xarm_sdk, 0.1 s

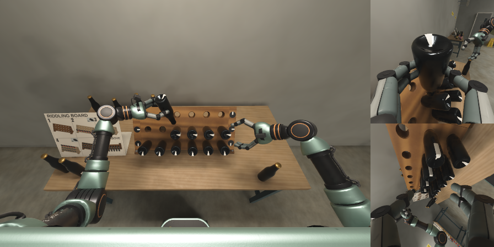R 483 -233 332, 37 66 -66, -71 -26 -65, 74, tips 0 -46 145, 12 45 147, -12 45 147. L 590 97 399, 37 -91 -18, -93 -37 1, 47, tips 0 31 145, 12 -33 147, -12 -33 147. Base. Head 0 52. Camera 130 -1 862, 62 0 -78, 0 -100 0
right.set_servo_cartesian([483.3, -233.4, 332.0, -135.2, 21.7, -49.5])
right.set_gripper_position(496)
right.move_thumb(0.0, -45.9, 145.3)
right.move_index(11.5, 44.8, 146.7)
right.move_middle(-11.5, 44.6, 147.0)
left.set_servo_cartesian([590.2, 97.1, 398.9, 176.1, -79.8, -64.2])
left.set_gripper_position(316)
left.move_thumb(0.0, 31.1, 144.8)
left.move_index(11.5, -32.7, 146.9)
left.move_middle(-11.5, -33.1, 146.7)
base.move(0.0, 0.0, 0.0)
head.move(0.0, 51.5)

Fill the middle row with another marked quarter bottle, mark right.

right.set_servo_cartesian([466.9, -281.2, 302.4, -146.6, 16.4, -52.3])
right.set_gripper_position(499)
right.move_thumb(0.0, -46.2, 145.3)
right.move_index(11.5, 45.1, 146.7)
right.move_middle(-11.5, 45.0, 147.0)
left.set_servo_cartesian([574.0, 106.6, 374.2, 227.4, -68.6, -120.1])
left.set_gripper_position(219)
left.move_thumb(0.0, -1.6, 131.4)
left.move_index(11.5, -4.1, 137.9)
left.move_middle(-11.5, -4.4, 137.7)
head.move(-0.1, 51.6)
